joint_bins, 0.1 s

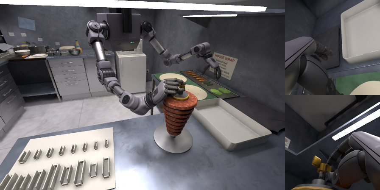R joints 40 9 52 145 -55 -102, 727 -130 335, 64 76 6, 15 -20 97, 5, tips 15 33 125, 22 60 126, 5 45 62, -12 43 56, -28 40 51. L joints 28 27 95 26 -86 2, 592 425 207, 0 0 -100, -100 0 0, 96, tips 15 12 123, 26 -105 124, 5 -106 125, -16 -106 122, -40 -102 103. Torso joints 573. Base. Camera 1020 -592 590, -67 55 -50, 63 78 1

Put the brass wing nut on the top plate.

128 128 127 128 127 127 0 128 128 128 128 128 128 128 128 128 128 128 128 128 128 128 128 128 128 128 128 128 255 128 128 128 128 128 128 128 128 128 128 128 128 128 128 128 128 128 128 128
